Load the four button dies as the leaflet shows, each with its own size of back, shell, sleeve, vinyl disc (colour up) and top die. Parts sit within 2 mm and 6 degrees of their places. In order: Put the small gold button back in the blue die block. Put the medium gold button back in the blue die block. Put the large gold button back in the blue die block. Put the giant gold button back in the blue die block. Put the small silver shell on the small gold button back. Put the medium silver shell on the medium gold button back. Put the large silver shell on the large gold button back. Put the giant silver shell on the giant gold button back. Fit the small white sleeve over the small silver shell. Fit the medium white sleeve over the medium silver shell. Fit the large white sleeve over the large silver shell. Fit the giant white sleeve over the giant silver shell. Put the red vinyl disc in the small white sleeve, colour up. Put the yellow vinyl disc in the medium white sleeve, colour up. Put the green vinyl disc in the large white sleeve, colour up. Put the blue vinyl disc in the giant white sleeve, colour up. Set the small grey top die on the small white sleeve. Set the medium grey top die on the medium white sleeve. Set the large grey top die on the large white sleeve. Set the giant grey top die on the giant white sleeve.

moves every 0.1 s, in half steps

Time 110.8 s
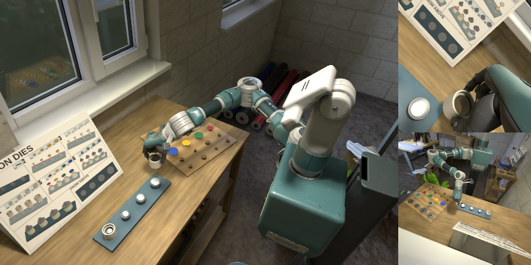C540 R467689434501600500404500529027t515518624i515574625m507545563r490543556l478541551e555635475

R455498387500484500500
R455498387500484500500
R455498387500486500500
R457498389500486502500
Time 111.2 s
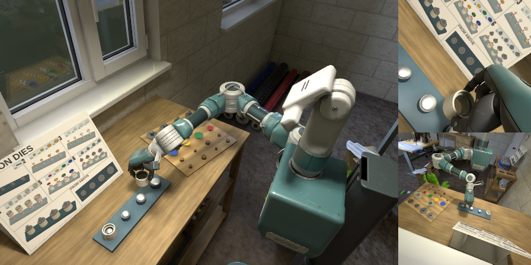C540 R456690408501600500401501517027t515518624i515574625m507545563r490543556l478541551e537636465

R457498389500486502500
R459498394500488502500
R465498407500492500500
R473500430
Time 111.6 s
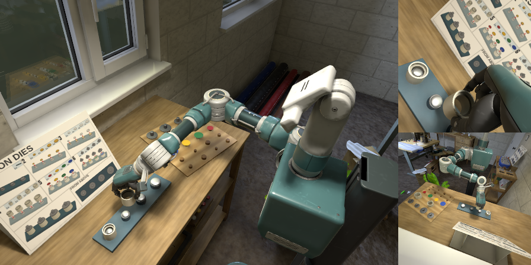C540 R447689387501600500400500509027t515518624i515574625m507545563r490543556l478541551e523637451

R487498460
R497498485
hold
hold
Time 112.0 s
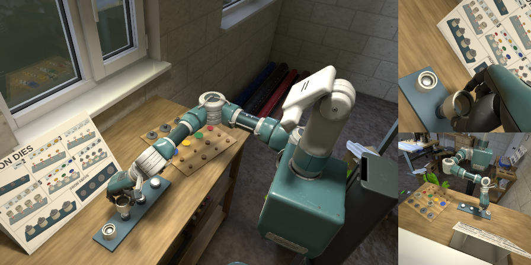C540 R446689383500600500400500509027t515518624i515574625m507545563r490543556l478541551e520637448

R500516498
R498534500
R500548498
R500546498
